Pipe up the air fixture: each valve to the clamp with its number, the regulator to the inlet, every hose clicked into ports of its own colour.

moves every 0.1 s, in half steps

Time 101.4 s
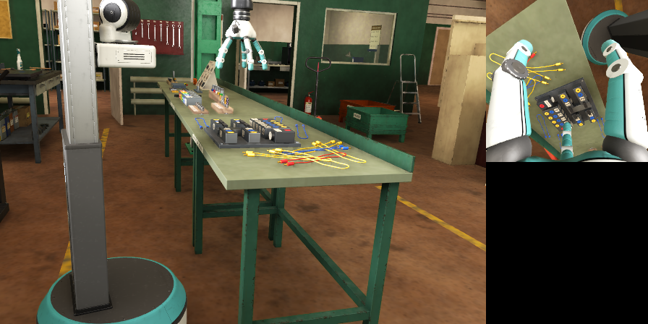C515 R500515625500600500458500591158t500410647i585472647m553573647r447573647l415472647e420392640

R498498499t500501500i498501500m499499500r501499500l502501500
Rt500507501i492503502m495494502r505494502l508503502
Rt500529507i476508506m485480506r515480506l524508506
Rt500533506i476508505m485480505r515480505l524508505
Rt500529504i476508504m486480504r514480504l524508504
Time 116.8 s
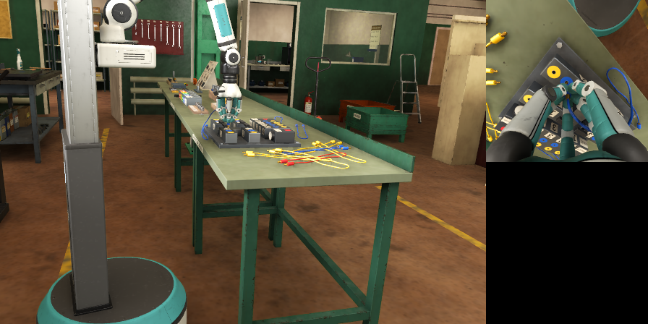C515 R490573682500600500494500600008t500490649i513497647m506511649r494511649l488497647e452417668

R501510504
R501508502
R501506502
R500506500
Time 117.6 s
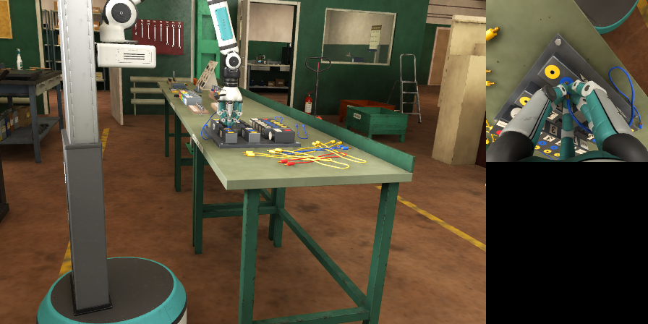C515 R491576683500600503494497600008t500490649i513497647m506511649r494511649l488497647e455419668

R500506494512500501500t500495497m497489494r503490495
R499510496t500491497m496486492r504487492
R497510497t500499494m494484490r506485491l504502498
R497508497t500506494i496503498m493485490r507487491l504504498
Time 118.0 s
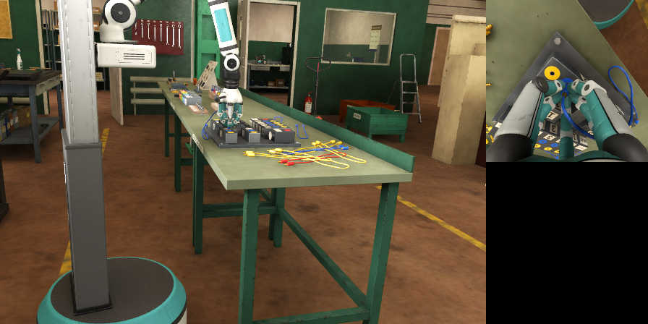C515 R491577683499600508494492599007t500480647i513496647m506504645r494504645l488494647e456420666

Rt500517494i496502498m492490492r507491493l505503498
hold
Rm498505503r501505503
Rm497507503r502507503
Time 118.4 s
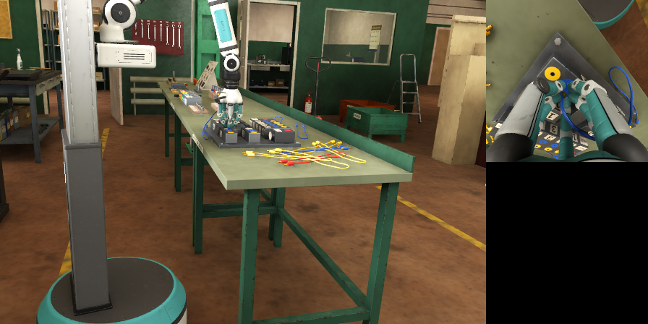C515 R491577682499600508494492599006t500482648i514495648m506504645r494504645l487494648e456420666

R496506499m496508503r503508503
R494510498t500510495i495500498m495502500r505503500l506501497
R494510498t500505497i495500497m494493496r506495496
R497510497t500502499i495499498m494488494r507491495l504499499
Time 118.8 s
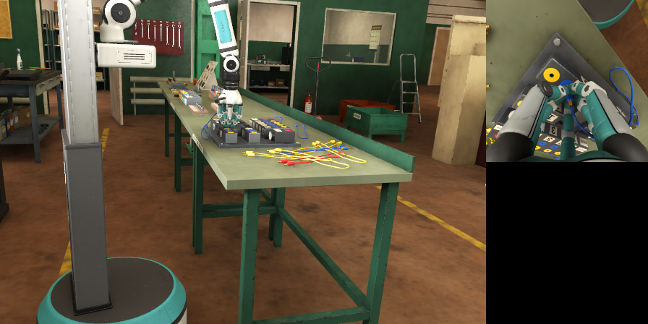C515 R491579682499600508494491599011t500492643i512498646m506516651r494515650l489498647e457421666

R497510497
R497510497
Rm493490495r507493496
Rt500504498i496502498m493491495
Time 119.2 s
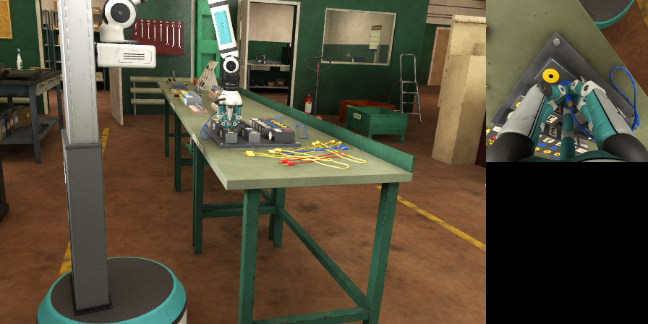C515 R491579683499600509494491599010t500491644i511496646m506513650r494513650l489497647e457422666

hold
hold
hold
R498504499t500493503i503499501m503498495r498498496l497498499
R500504500t500488503i507498500m505501494r495501494l493496498
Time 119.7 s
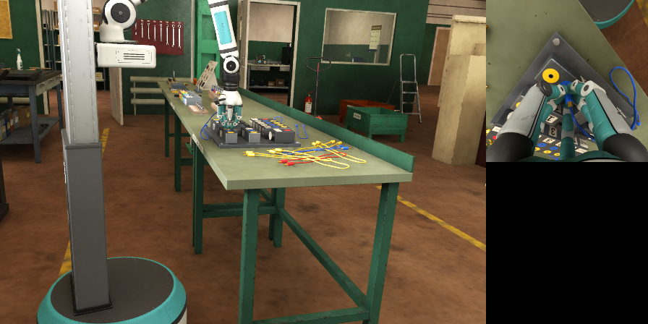C515 R491580683499600509494491599011t500488645i512495647m507513649r493512649l488496647e457422667

R500502500t500487503i509498500m506501493r494502494l492496498
R500494500m505503496r494504496
R498482499496500501500t500499500i502499500m502502501r498503501l498500501
R498474499492500500500t500503499m500501503
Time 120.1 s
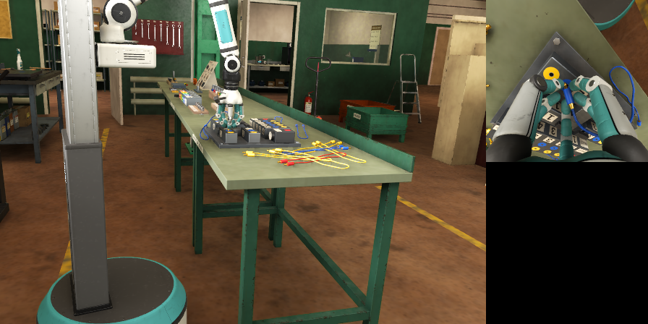C515 R491578683499600506494494600024t500479647i519494646m512515644r487515644l481494646e457421667

R498472501488500497500r502500503
R498474499488500497500
R498484499t500501500
Rm499500500
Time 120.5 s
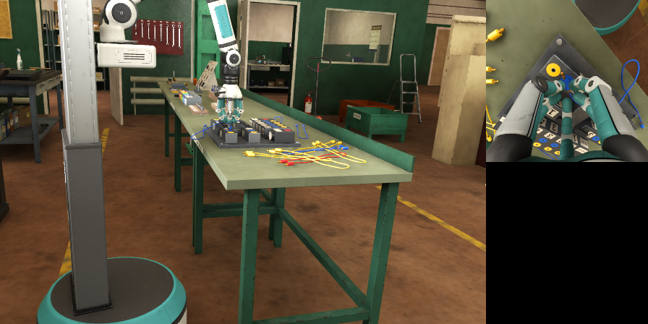C515 R491574683500600500494500600021t500482646i518494646m511515646r489515647l482494647e453417669

hold
hold
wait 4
Rt500509500i494502500m496495500r504495500l506502500
hold
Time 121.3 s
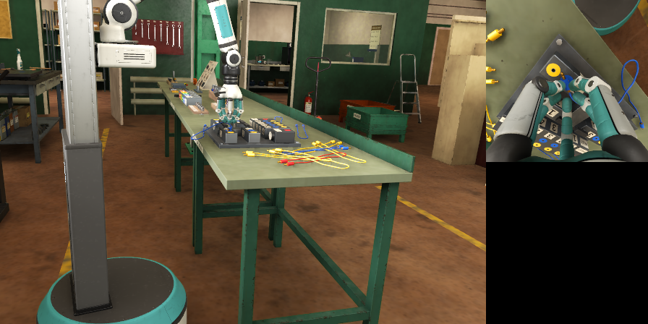C515 R491574683500600500494500600019t500483647i517494646m510514646r490514647l483495647e453417669

Rt500509500i494502500m496495500r504495500l506502500
Ri494502499m496495499r504495499l506502499
Ri494502499m497495499l506502499
Ri494502500m497496500
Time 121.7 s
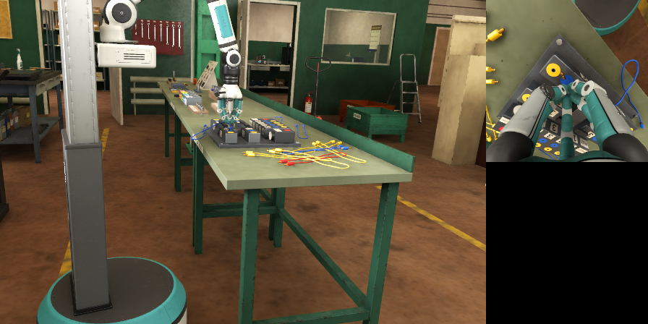C515 R491574683500600500494500600006t500491647i512496647m507509647r493509647l488497647e453417669

Ri496501499r502497499l504501499
Ri496501499l504501499
hold
hold
R499506498m498498498
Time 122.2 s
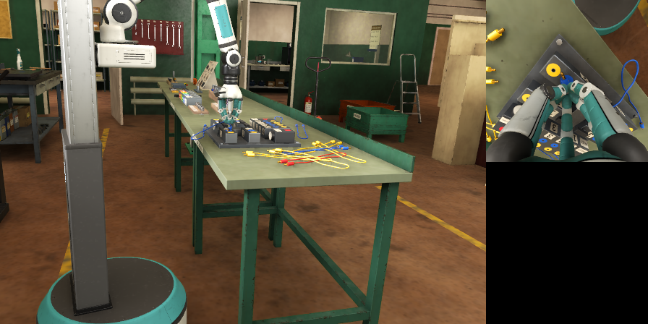C515 R491574683500600500494500600005t500490648i512496648m506509648r493509648l489497648e453417669

R499514498
R499520498
R499520498
R499518498
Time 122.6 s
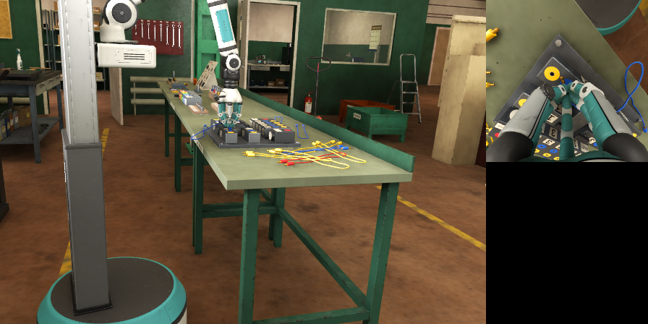C515 R491578683500600500494500600005t500490648i511496648m506509648r493509648l489497648e455420670

R499516498
R497512497t500502499
Rt500502499
R496502499
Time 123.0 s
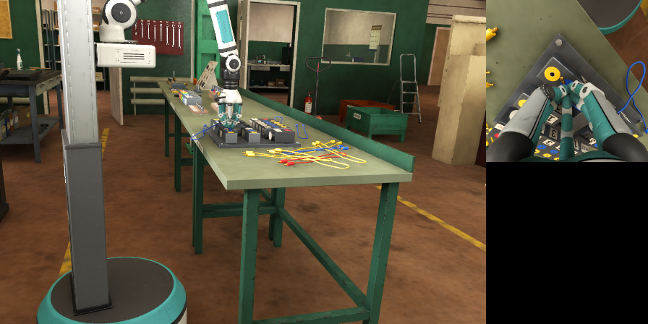C515 R491579683501600500494500600004t500492647i512497648m507509648r494508647l489497648e456421670

R496496499t500502498
R499496498t500502499r502498499
R499496498t500501499
R497496497
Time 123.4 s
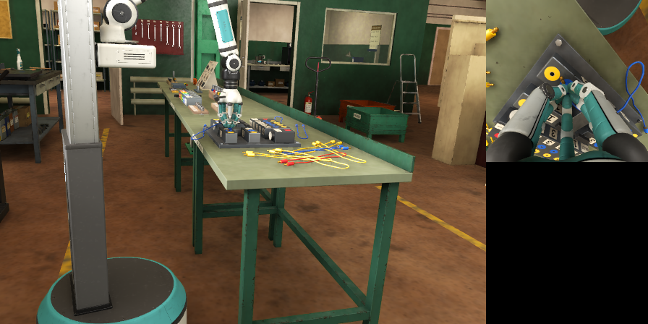C515 R491578683500600500494500600005t500490647i512496648m507509648r494508647l488496649e456421670

hold
Rt500493500i506498501m504505501r496505501l494498501
Rt500491500
Rt500491499i506498500m504506500r496505500l494498500
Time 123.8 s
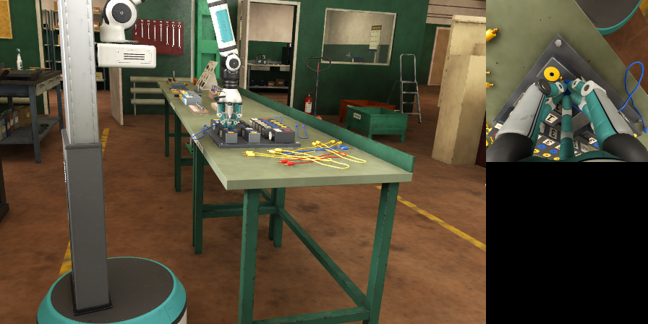C515 R491578683500600500494500600015t500484647i516495649m510513649r491512648l484495649e455421670

Rt500491499i502499499m504506500r496505500l497499499
Rt500491498i499500498m504506500r496505500l500500498
Rt500488500m504506500r496505500l502501498
Rt500486501m503504499r496505500
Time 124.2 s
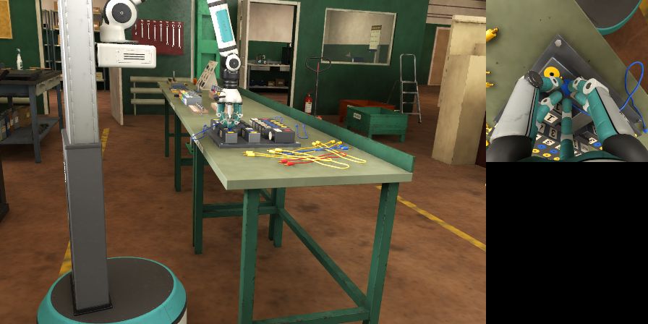C515 R491578683500600500494500600030t500474646i516495647m513518648r488516648l484495647e455421670

Rm501502498r498503499l501500499
Rr499502499
Rt500498500
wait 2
R503496505495512503500
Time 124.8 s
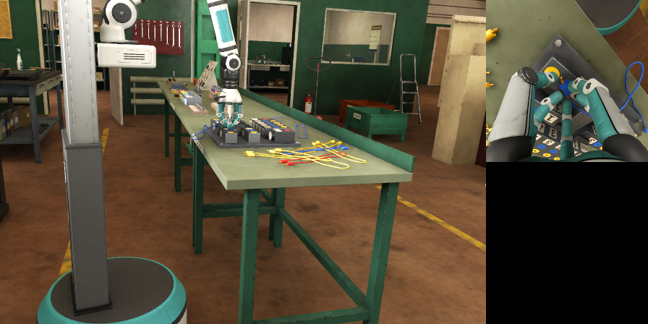C515 R491578683500600500494500600041t500463647i515495647m514520646r486519647l485495646e455421670

R507496511492526506500
R508500515491536508500
R506504514493538510500
R503508509496526507500
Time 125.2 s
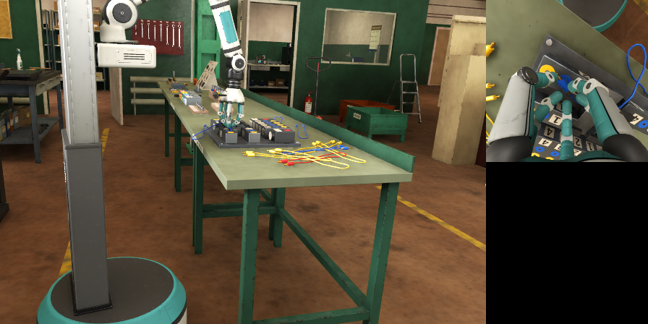C515 R492578686493600495518506598041t500463647i515495647m514520646r486520647l485495646e456423673

R501514502497514503500
R498516499
R498514499
hold
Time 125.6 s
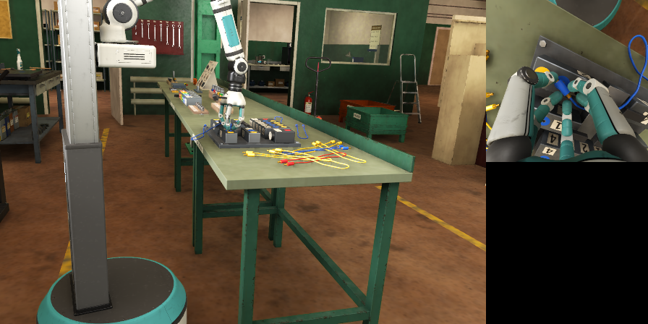C515 R493582687491599494524508597041t500463647i515495647m514520646r486520647l485495646e458427674

R499502498t500501499
hold
Rt500501499m500500501
Rl499500501
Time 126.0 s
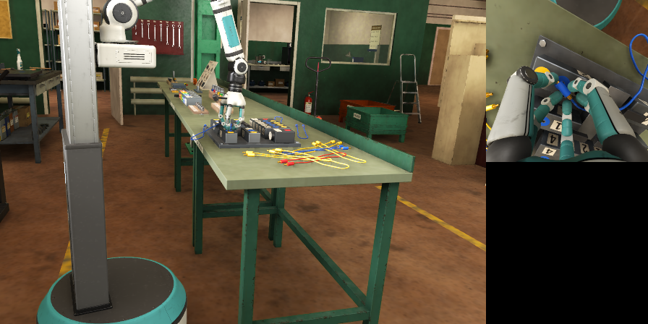C515 R493582687492599494524508597040t500464646i515495647m514520646r486520647l485495646e458427674

Rt500500501m500499501
Rm500500501l499501501
Rt500500502
Rt500499501i497501500m501501501l503502500
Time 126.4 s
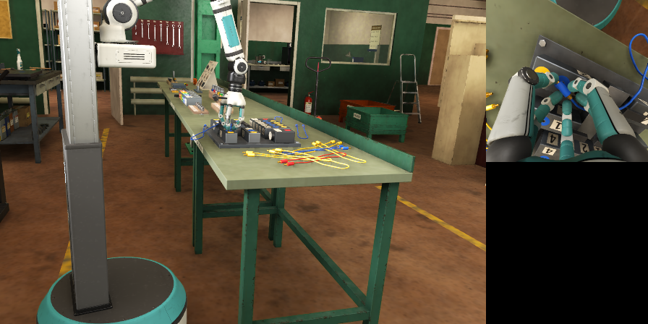C515 R493582687492599494524508597040t500465647i515495647m514519647r486520647l485495647e458427674

Ri496502499m501502501l503502500
Rt500498500i496502499
Ri494502498m501503500
Rt500497499
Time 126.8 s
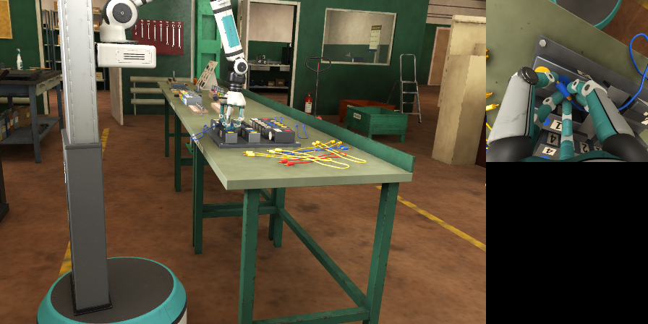C515 R493582687492599494524508597041t500463647i513496647m514520647r486520647l487496647e458427674

hold
Rm501502500l500501500
hold
hold
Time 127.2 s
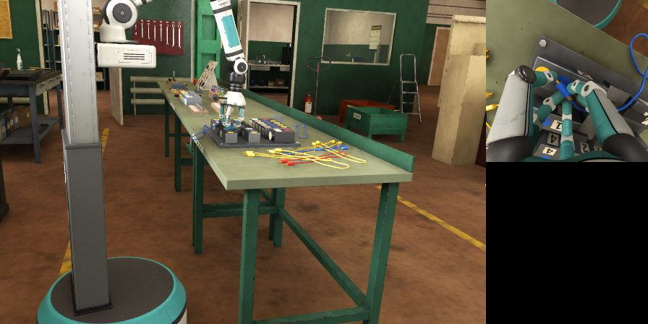C515 R493582687492599494524508597043t500462646i513497647m515521646r486520647l487497647e458427674

hold
R499484498506500500500t500502501m499498501
R501466498511500499500m499496501
R501460496511500497500i497500499m499497501l502500499
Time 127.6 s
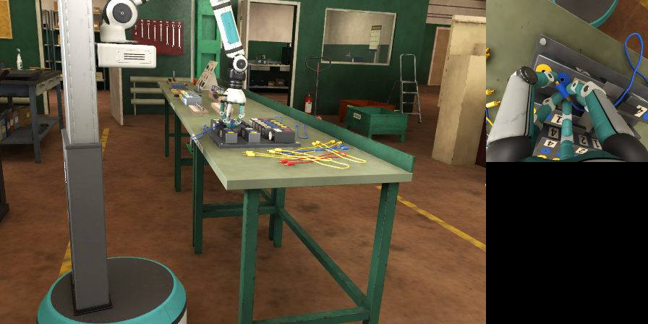C515 R493577687493600499524503597041t500463647i511497647m514519647r486520647l485497648e457424672

R499466496509500498500i498500499m500499500l503500499
R501480496504500499500
Rm500501499
hold
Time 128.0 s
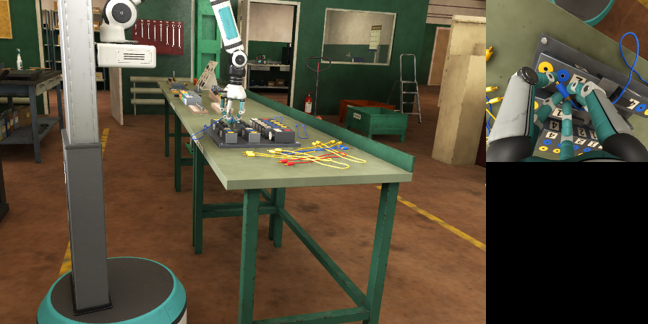C515 R493574687493600501524500597041t500463647i512497647m514519647r486520647l485497648e455420670

hold
Rt500510500m495493500r505493500
Rt500511503l502500499
Rt500511503m495493500r505493500
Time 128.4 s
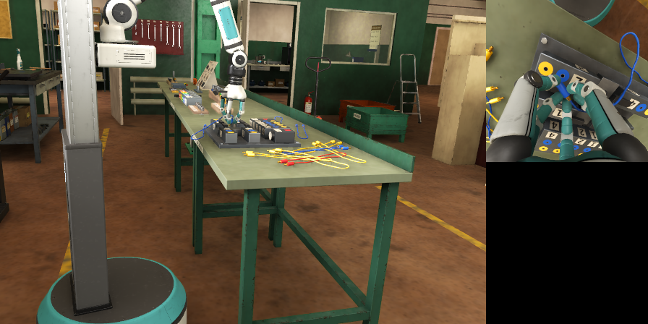C515 R493574687493600501524500597027t500471649i512497647m511514647r489515647l485498648e455420670

Rt500511502m495493500r505493500
Rt500512501m495493499r505493499l501500500
Rt500513500m496494500r505493499
Rt500514498m495493498r505493499
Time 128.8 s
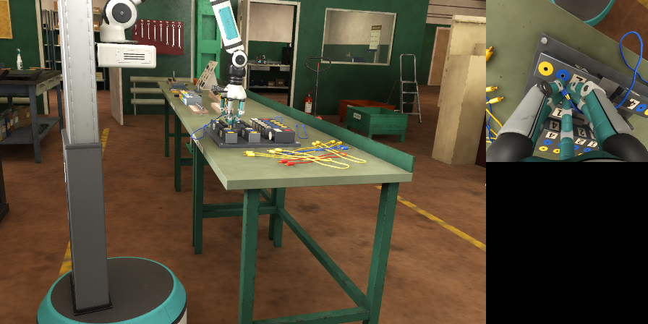C515 R493574687493600501524500597014t500481652i512496647m508510648r492511649l485497648e455420670

hold
hold
Rt500504495m497497497r505494495
Rt500498497m495495495
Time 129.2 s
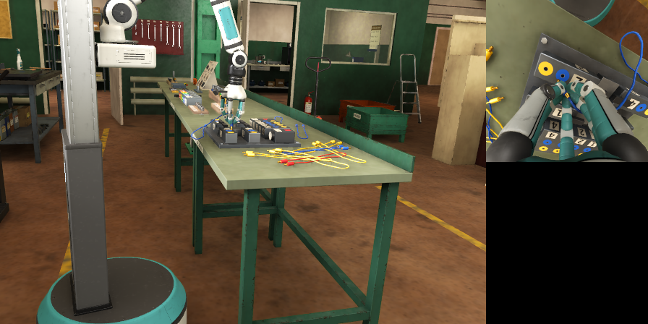C515 R493574687493600501524500597010t500485650i511496647m507509648r492511650l485497648e455420670

Rt500494497m494494494
R496496499500496500500t500503492m492492492
R490490499501482498500t500511489m490492492r504496497l501502499
R482482497500464494500t500519489m491492494r503497498l502502499
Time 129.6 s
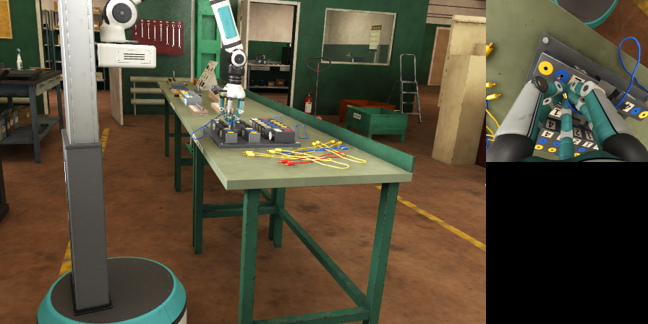C515 R492573687494600501515500599007t500486643i511496647m504506645r492509648l483497649e454419670

R478478496500446492500t500521494m491493496r503497498l503502499
R476478497500438494500t500513499m493493497
R480480498500448494500t500510499m495490496r505492495l506500497
R484484497501464496500
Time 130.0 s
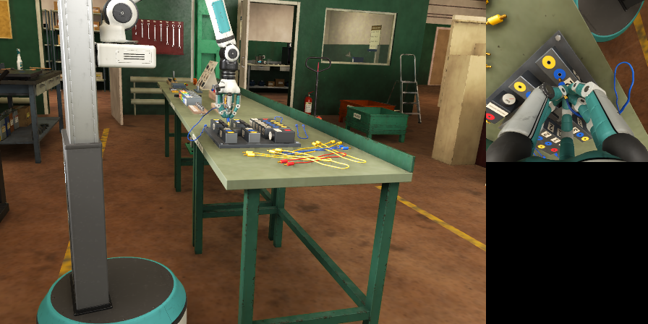C515 R488569686499600499478500598007t500492646i512498647m503510648r491512650l482498649e449414670

R490490497501480498500
hold
hold
hold
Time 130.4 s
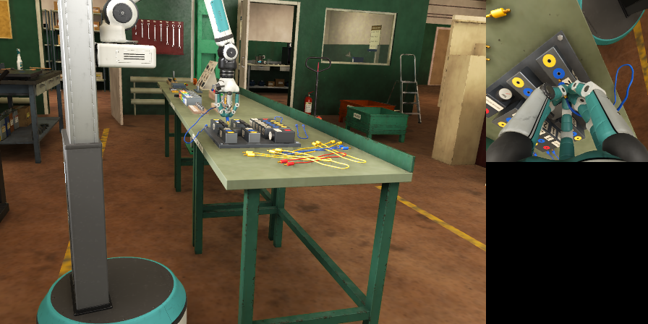C515 R487568686500600500469500595006t500491647i512497647m503509648r491512649l483497649e448412670

hold
hold
hold
hold
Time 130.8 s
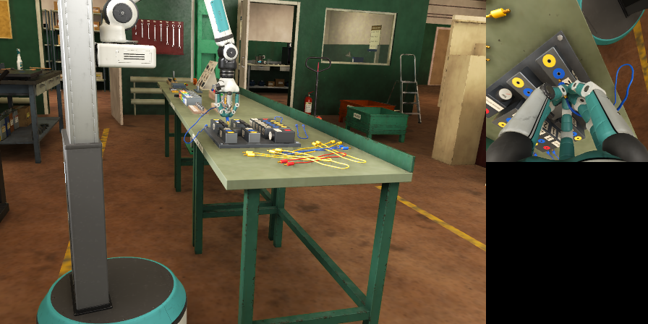C515 R487568686500600500470500595006t500491647i512497647m503509648r491512649l483497649e448413670

R499510489
R499520483
R499522489
R501518498
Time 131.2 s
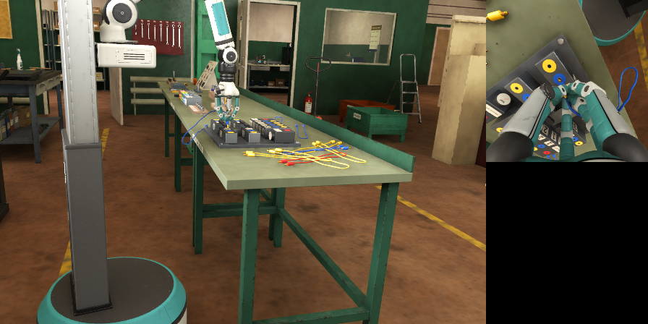C515 R487572685500600500470500595006t500491647i512497647m503509648r491512649l483497649e450415670

R501514502
R503510503
R501508502
R499508502
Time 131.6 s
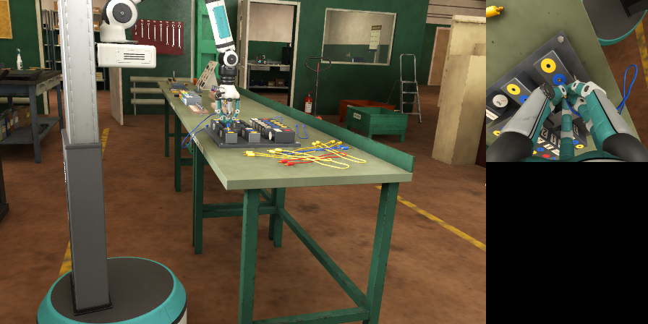C515 R488575686500600499470500595006t500491647i512497647m503509648r491512649l483497649e452417671

R500506500
R501504498502500501500
R502502492511500505500
R503500488519500512500
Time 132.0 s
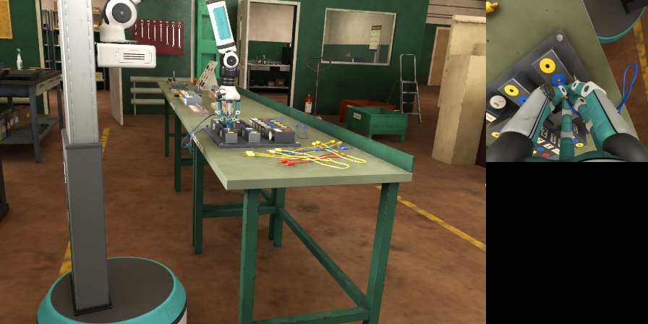C515 R488575685497600504470495595006t500492647i512498647m503509649r491512649l483498649e453418670

R506500485523500515500m503497498l505501498
R506500485523500515500m507499499l504501499
R506502487523500515500m511499500l503500499
R506502487523500515500t500507496m505496497r505489494l502499499
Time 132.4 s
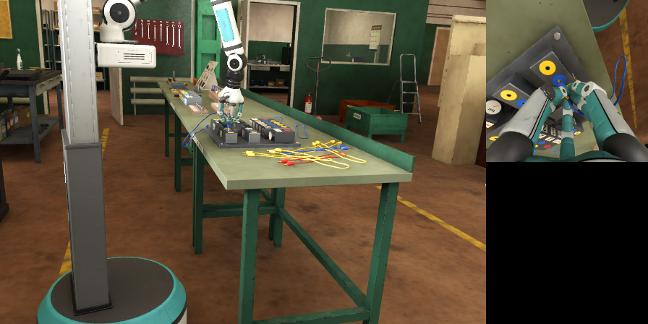C515 R489575683486597521471476593009t500494646i513498647m510510649r492514650l483499649e458420662

R506502485523500515500t500506497m499497498l501499500
R506504487523500513500t500505497m495496498r505487494
R503508490514500508500
R499512496505500504500m496496499
